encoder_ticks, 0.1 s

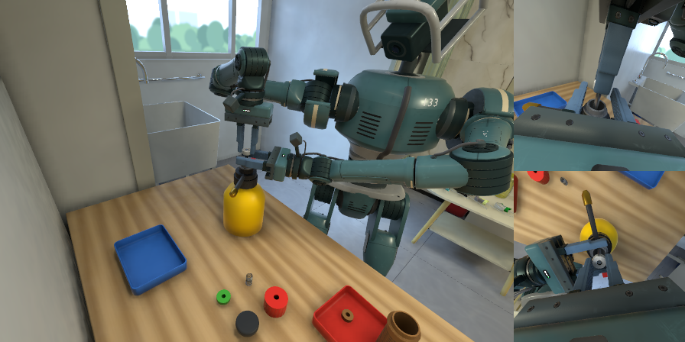R joints 129 88 -105 128 -74 107 37, 301 -360 268, 0 0 -100, 9 -100 0, 23. L joints 87 -18 -111 87 -44 -29 -44, 300 -368 240, 9 -100 0, -100 -9 0, 43. Torso joints 431. Base. Camera 851 -161 534, -83 -25 -50, -33 94 7
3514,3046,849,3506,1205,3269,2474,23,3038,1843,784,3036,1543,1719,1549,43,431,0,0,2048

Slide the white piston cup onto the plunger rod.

3502,3056,843,3516,1191,3257,2472,18,3038,1843,784,3036,1543,1719,1549,43,431,0,0,2048
